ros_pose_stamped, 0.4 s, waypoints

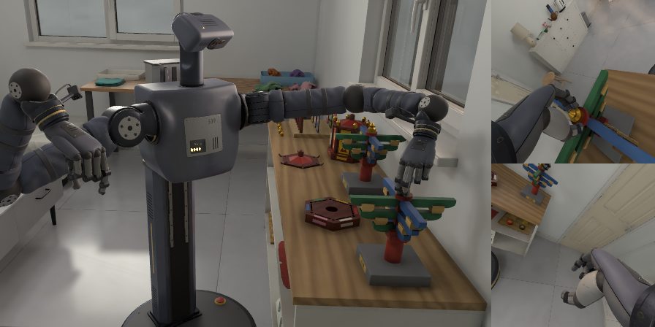R 341 -401 332, 0 -1 -100, 82 57 0, 29, tips 15 16 125, 15 77 126, 7 43 74, -10 40 66, -22 39 59. L 591 328 251, 0 1 -100, -36 93 1, 31, tips 15 -24 125, 24 -70 126, 6 -70 126, -10 -43 56, -22 -42 51. Base. Camera 1184 -625 694, -76 55 -35, 58 81 3
right_pose: {position: {x: 0.3410, y: -0.4006, z: 0.3319}, orientation: {x: 0.464, y: 0.886, z: -0.001, w: 0.003}}
right_gripper: {position: 0.0291}
right_thumb: {thumb_x: 0.0151, thumb_y: 0.0159, thumb_z: 0.1245}
right_index: {index_x: 0.0146, index_y: 0.0771, index_z: 0.1258}
right_middle: {middle_x: 0.0066, middle_y: 0.0431, middle_z: 0.0738}
right_ring: {ring_x: -0.0100, ring_y: 0.0398, ring_z: 0.0656}
right_little: {little_x: -0.0217, little_y: 0.0391, little_z: 0.0593}
left_pose: {position: {x: 0.5911, y: 0.3279, z: 0.2513}, orientation: {x: 0.183, y: -0.983, z: -0.004, w: 0.001}}
left_gripper: {position: 0.0309}
left_thumb: {thumb_x: 0.0151, thumb_y: -0.0241, thumb_z: 0.1247}
left_index: {index_x: 0.0245, index_y: -0.0698, index_z: 0.1255}
left_middle: {middle_x: 0.0060, middle_y: -0.0701, middle_z: 0.1257}
left_ring: {ring_x: -0.0099, ring_y: -0.0431, ring_z: 0.0563}
left_little: {little_x: -0.0219, little_y: -0.0421, little_z: 0.0506}
base: {forward: 0.0000, left: 0.0000, turn_left: 0.000}

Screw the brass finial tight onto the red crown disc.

right_pose: {position: {x: 0.3407, y: -0.4013, z: 0.3320}, orientation: {x: 0.464, y: 0.886, z: -0.001, w: 0.004}}
right_thumb: {thumb_x: 0.0149, thumb_y: 0.0161, thumb_z: 0.1245}
right_middle: {middle_x: 0.0066, middle_y: 0.0431, middle_z: 0.0739}
right_ring: {ring_x: -0.0100, ring_y: 0.0398, ring_z: 0.0657}
right_little: {little_x: -0.0213, little_y: 0.0396, little_z: 0.0586}
left_pose: {position: {x: 0.5910, y: 0.3261, z: 0.2513}, orientation: {x: 0.534, y: -0.846, z: 0.001, w: 0.000}}
left_gripper: {position: 0.0373}
left_thumb: {thumb_x: 0.0150, thumb_y: -0.0211, thumb_z: 0.1246}
left_index: {index_x: 0.0234, index_y: -0.0735, index_z: 0.1255}
left_middle: {middle_x: 0.0060, middle_y: -0.0733, middle_z: 0.1257}
left_ring: {ring_x: -0.0098, ring_y: -0.0404, ring_z: 0.0635}
left_little: {little_x: -0.0220, little_y: -0.0404, little_z: 0.0549}
